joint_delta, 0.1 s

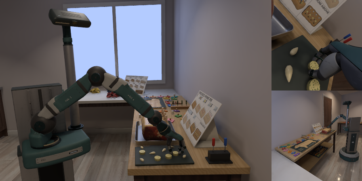R joints -65 45 90 8 0, 326 604 29, 0 0 -100, 42 91 0, 25, tips 15 26 124, 24 66 125, 6 67 125. Torso joints 605. Base. Camera 1061 -60 559, -85 49 -19, 51 86 -3

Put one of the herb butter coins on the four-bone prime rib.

R500493500507500485t501510498i499494499m500495499 B500500500
